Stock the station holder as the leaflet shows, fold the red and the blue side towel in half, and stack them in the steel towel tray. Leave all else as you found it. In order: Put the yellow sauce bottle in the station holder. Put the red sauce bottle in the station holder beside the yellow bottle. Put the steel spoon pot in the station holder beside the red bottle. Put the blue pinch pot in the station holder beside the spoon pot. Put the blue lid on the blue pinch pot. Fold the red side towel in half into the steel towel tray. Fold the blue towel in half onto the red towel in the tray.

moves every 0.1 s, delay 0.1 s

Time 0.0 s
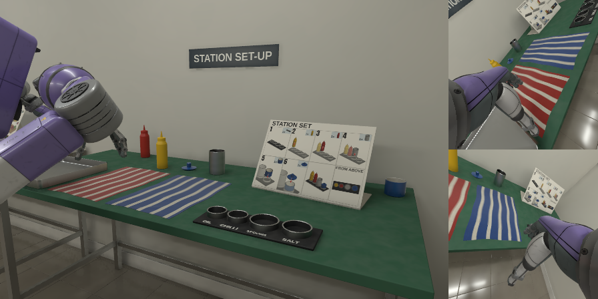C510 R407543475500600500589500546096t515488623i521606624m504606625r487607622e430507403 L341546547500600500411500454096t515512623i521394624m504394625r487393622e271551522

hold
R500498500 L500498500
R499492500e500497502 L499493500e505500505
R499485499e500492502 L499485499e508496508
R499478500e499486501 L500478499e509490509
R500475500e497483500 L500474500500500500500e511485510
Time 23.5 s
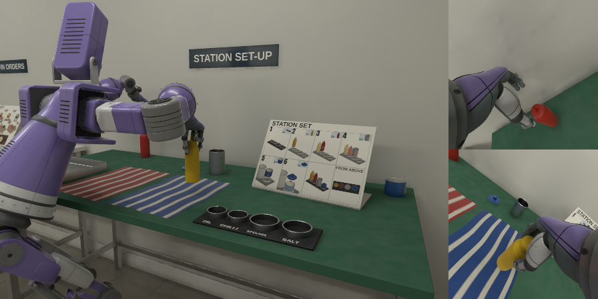C510 R470552534500600500549500587046t515517624i524578625m506578625r490543556e451513435 L390538704500600500451500413078t515499625i523407625m506407625r490460566e321515640

R526499447
R526499447
R525499448e464501479
R525499449
R525499449
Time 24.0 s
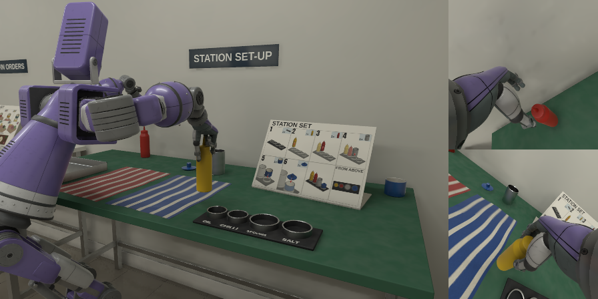C510 R482552506500600501549500587046t515517624i524578625m506578625r490543556e430513422 L390538704500600500451500413078t515499625i523407625m506407625r490460566e321515640

R523499453
R519499460
R513499473
R508499484e496504498
R504499493
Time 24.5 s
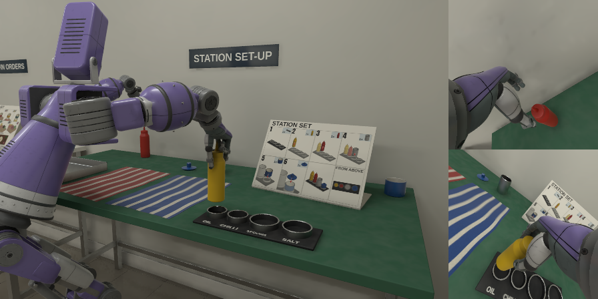C510 R491552486500600500549500587046t515517624i524578625m506578625r490543556e423514420 L390538704500600500451500413078t515499625i523407625m506407625r490460566e321515640

R502499497
hold
R500499500
hold
hold
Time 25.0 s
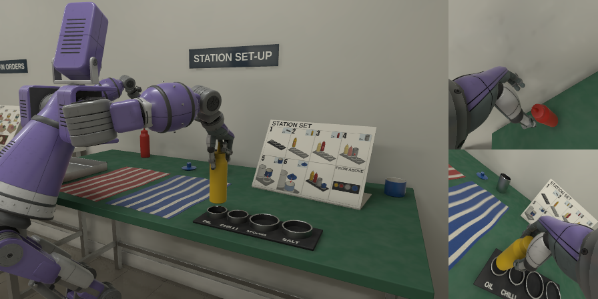C510 R492552485500600500549500587046t515517624i524578625m506578625r490543556e423514420 L390538704500600500451500413078t515499625i523407625m506407625r490460566e321515640

R499503499
R497507497
R496512496
R497513497
R498513499
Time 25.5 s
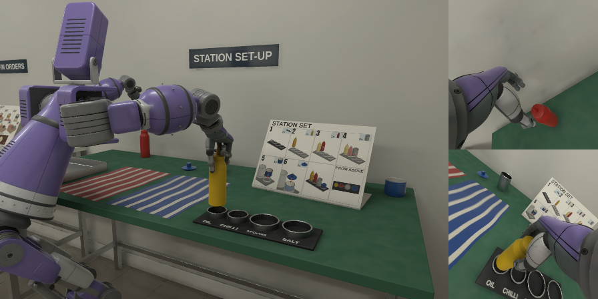C510 R491556484500600500549500587046t515517624i524578625m506578625r490543556e421514419 L390538704500600500451500413078t515499625i523407625m506407625r490460566e321515640

R499512500
R500511500
R500510500
R500510500
R500507500
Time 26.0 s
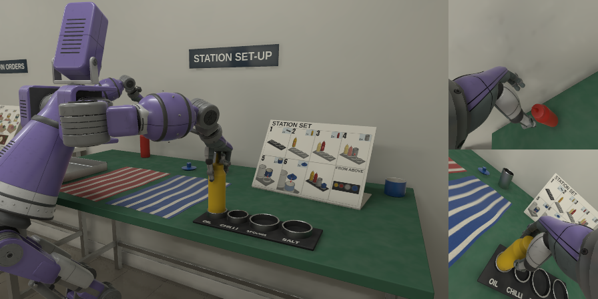C510 R491562484500600500549500587046t515517624i524578625m506578625r490543556e421514419 L390538704500600500451500413078t515499625i523407625m506407625r490460566e321515640

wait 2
R500501500
hold
Rt501513498i499495499m500492498
Rt500504500i500498500m500497500
Rt500499500i500501500m500501500
Rt500499500i500502500m500502500
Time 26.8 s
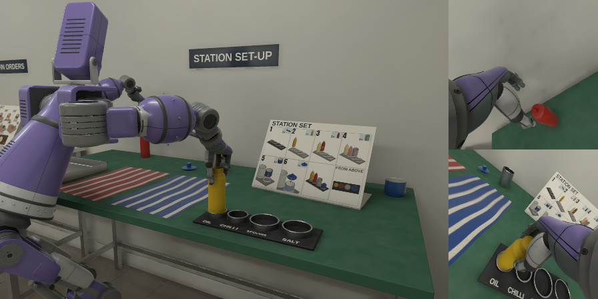C510 R491563484500600500549500587050t515515624i524579625m506579625r490543556e421514419 L390538704500600500451500413078t515499625i523407625m506407625r490460566e321515640

Rt500499500i500502500m500502500
Rt500499500i500503500m500502500
Rt500494500i500505500m500505500r500499502
Rt500497500i500501500m500501500r500498504
Rt500494500i500505500m500506500r500499505
Rt500494500i500505500m500506500r500499506
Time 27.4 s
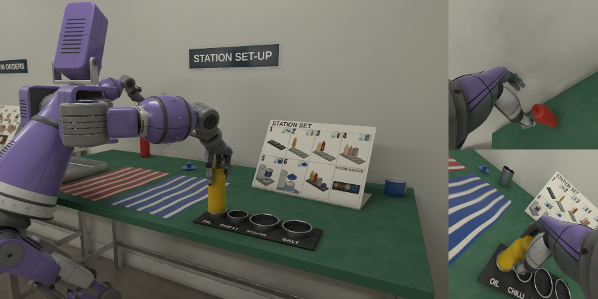C510 R491564484500600500549500587059t515510624i524584625m506584625r490541560e421514419 L390538704500600500451500413078t515499625i523407625m506407625r490460566e321515640

Rt500495500r500499505
Rr500499504
hold
Rr500500502
Rr500500502
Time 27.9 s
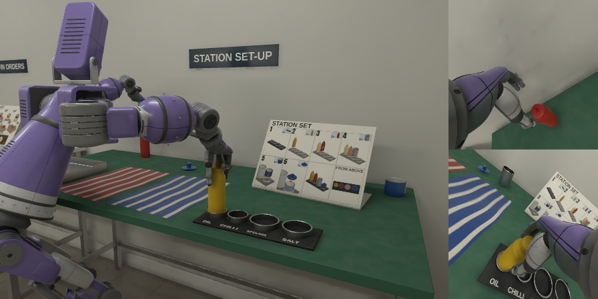C510 R491563484500600500549500587069t515505624i524588625m506589625r490540565e421514419 L390538704500600500451500413078t515499625i523407625m506407625r490460566e321515640

hold
hold
R500494500 L499504499
R500487500e500502500 L498510498500499500500t500498500i500504500m500503500
R500477500e502501501 L497519497i500503500m500502500
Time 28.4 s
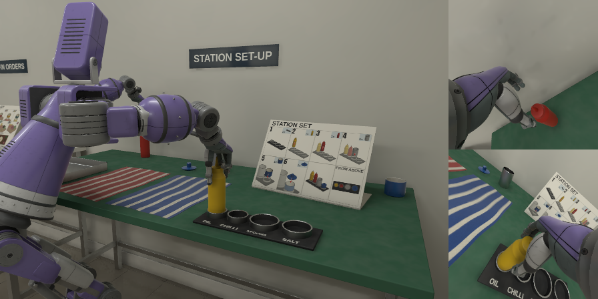C510 R491561484500600500549500587069t515505624i524588625m506589625r490540567e421515419 L389540704500600500451500413077t515499625i523408625m506407625r490460566e321516640

R500467500r500500499e503499501 L498529498t500492501i500506501m500504500r500500498
R500461500e504497501 L499537499t500501500i500501500m501500500r500499500
R500459501 L500543500t500495500i500503500m500503500r500500499
R500459506 L500540500t500502499i500498500m500501500r500500501
R499461514t500498500i500503500m500502500 L500533500t500499500i500502500m500502500
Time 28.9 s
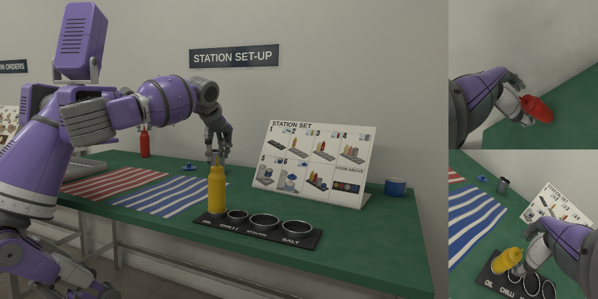C510 R491542484500600500549500587069t515505624i524588625m506589625r490540566e424513420 L389558703500600500451500413068t515494625i523412625m506411625r490460565e316523639

R499474530t500492500i500508500m500508500 L500523500t500493500i500506500m500506500r500500499
R499488545t500487500i500513500m500513500 L500515500t500496500i500505500m500505500r500500501
R499500555t500489499i500509500m500511500 L500507500i500505500m500505500r500500501
R498505557 Lt500497500i500505500m500505500r500500501
R498508557i500502500 Li500505500m500505500
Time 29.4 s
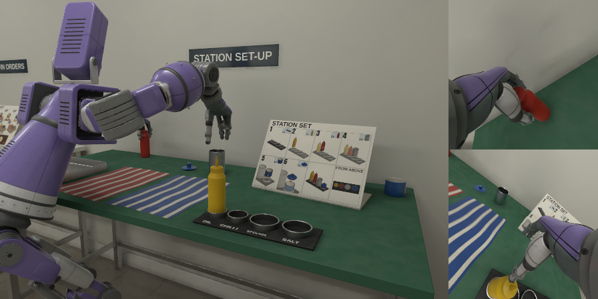C510 R491536507500600499549501587095t515492624i524601625m506602625r490540566e440510428 L389565703500600500451500413057t515490625i523419625m506418625r490460566e316526638

R498510557m500501500 Li500505500m500505500
R498511556 Lt500496500i500501500m500505500
R498512557 Li500499500m500505500
R498512557 Lt500499500i500501500m500501500
R498512555 Lt500493499i500505500m500504499r500500498
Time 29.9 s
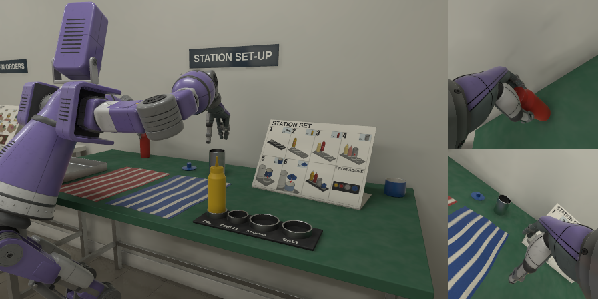C510 R491541536500600500549501587096t515491623i524603625m506603625r490540566e460514446 L389565703500600500451500413050t515487625i523421625m506422626r490460566e316526638

R498511556e530511549 Lt501486498i500508499m500507498r500500497
R499511556e525509549 Lt501483498i499509499m500509498r500500497
R498511556 Lt501484498m500508498r500500497
R498512556 Lt501482497i499510498m500510497r500500497
R498512556 Lr500500497
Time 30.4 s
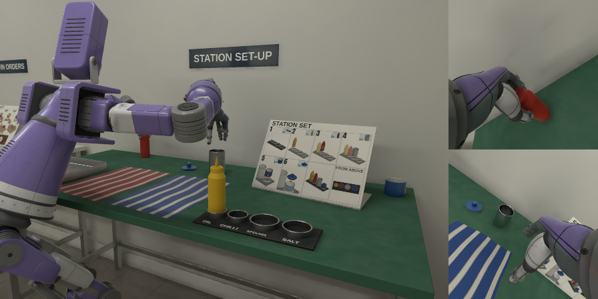C510 R491547565499600500549501587096t515491623i524603625m506603625r490540566e474520472 L389565703500600500451500413047t515485625i524424625m506424625r490460562e316526638

R498511555 Li499510499m500510498r500500497
R498511555
R499511556e501504553 Lr500499497
R499512555e498501551
R499511554
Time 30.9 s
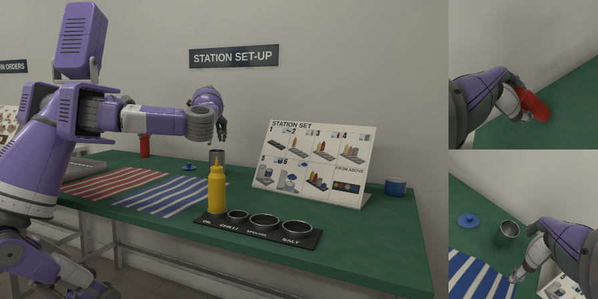C510 R491553594499600499549501587096t515491623i524603625m506603625r490540566e477523500 L389565703500600500451500413046t515486624i524424626m506425625r490459557e316526638

R499510549 Lr500499499
R500508541
R500506528
R501503517
R501501508
